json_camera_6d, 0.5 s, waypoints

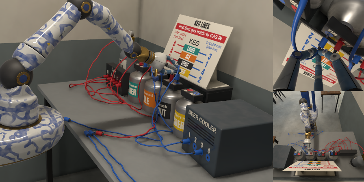R 186 -100 1652, 81 30 51, -45 -24 86, 3, tips 0 -14 148, 4 5 147, -7 4 146. Base. Camera 1478, 6 -94 -33
{"arm": {"position": [0.186, -0.100, 1.652], "rotation": [-0.380, 0.923, 0.057, -0.450, -0.238, 0.861], "gripper": 0.003, "thumb": [0.000, -0.014, 0.148], "index": [0.004, 0.005, 0.147], "middle": [-0.007, 0.004, 0.146]}, "base": [0.000, 0.000, 0.000]}

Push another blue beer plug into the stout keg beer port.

{"arm": {"position": [0.185, -0.094, 1.655], "rotation": [-0.383, 0.922, 0.050, -0.450, -0.234, 0.862], "gripper": 0.000, "thumb": [0.000, -0.008, 0.144], "index": [-0.002, -0.001, 0.143], "middle": [-0.002, 0.001, 0.143]}, "base": [0.000, 0.000, 0.000]}
